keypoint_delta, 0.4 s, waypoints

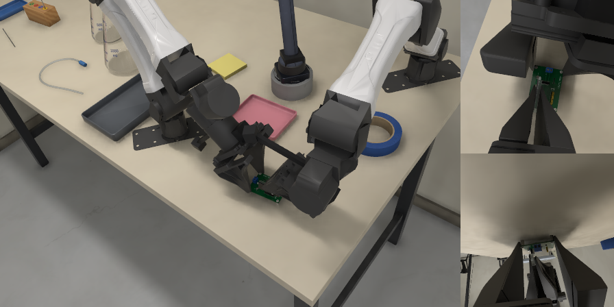R -28 664 541, 59 71 -38, 53 1 85, 49. L 1 643 506, -43 87 24, 54 4 84, 6. Camera 678, -8 73 68, 99 11 0

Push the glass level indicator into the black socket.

R500500500503500504498500497 L500500500496500494503500505
